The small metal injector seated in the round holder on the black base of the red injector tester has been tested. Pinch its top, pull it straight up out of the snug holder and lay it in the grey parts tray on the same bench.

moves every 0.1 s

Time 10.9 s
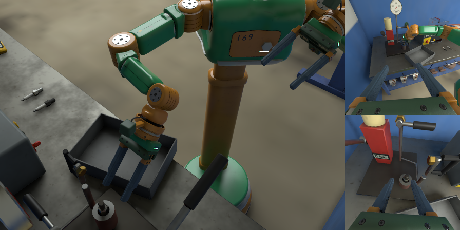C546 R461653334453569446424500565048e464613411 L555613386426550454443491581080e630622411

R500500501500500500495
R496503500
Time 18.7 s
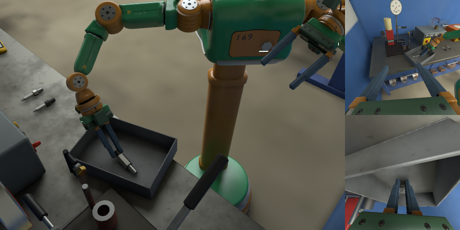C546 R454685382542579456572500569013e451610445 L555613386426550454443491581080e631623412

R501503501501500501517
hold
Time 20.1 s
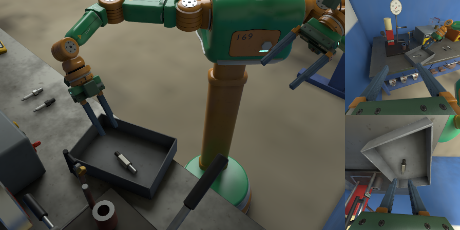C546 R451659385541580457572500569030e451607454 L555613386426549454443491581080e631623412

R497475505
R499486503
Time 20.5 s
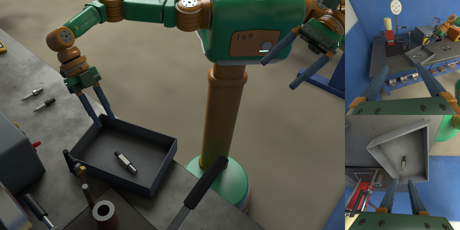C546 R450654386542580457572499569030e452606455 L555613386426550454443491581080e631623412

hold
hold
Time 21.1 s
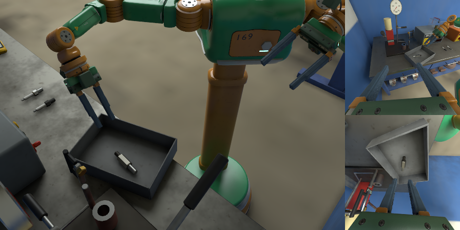C546 R450654386542580457572499569030e452606455 L555613386426550454443491581080e631623412

done
